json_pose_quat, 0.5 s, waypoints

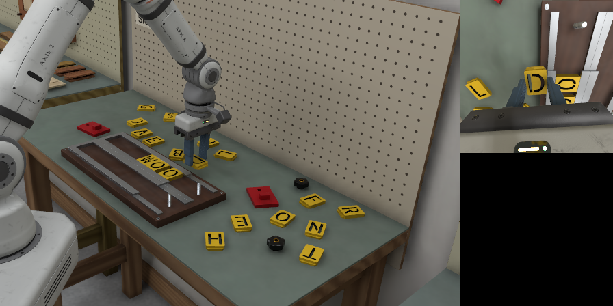R 460 -311 59, 4 4 -100, -79 61 -1, 37. Base. Camera -721 -470 651, 90 6 -43, 9 -99 6
{"arm": {"position": [0.460, -0.311, 0.059], "rotation": [0.026, -0.442, 0.896, 0.007], "gripper": 0.037}, "base": [0.000, 0.000, 0.000]}

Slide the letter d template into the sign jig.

{"arm": {"position": [0.414, -0.300, 0.059], "rotation": [0.026, -0.807, 0.588, 0.033], "gripper": 0.030}}
